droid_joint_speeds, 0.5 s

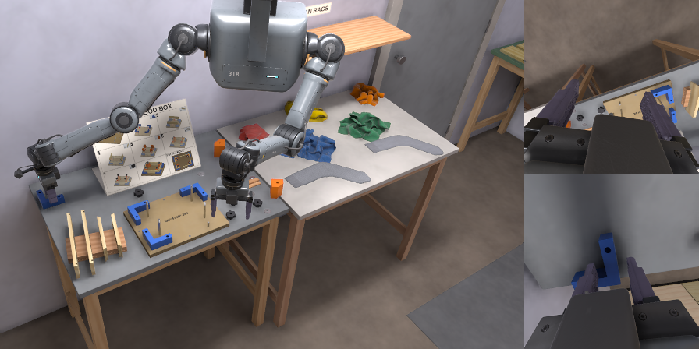R joints 28 30 79 38 53 -62 107, 222 -744 50, 0 0 -100, 83 55 0, 45. L joints 35 -18 -28 77 6 -115 28, 532 -54 318, 1 0 -100, 0 -100 0, 94. Torso joints 652. Base. Camera 1651 -55 1420, -76 6 -64, 0 100 8

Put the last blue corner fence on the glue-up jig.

[-0.01, 0.08, 0.10, -0.25, -0.22, 0.17, 0.19, 0.57, 0.00, 0.00, 0.00, 0.00, 0.00, 0.00, 0.00, 0.00, 0.000, 0.000, 0.000, 0.000]
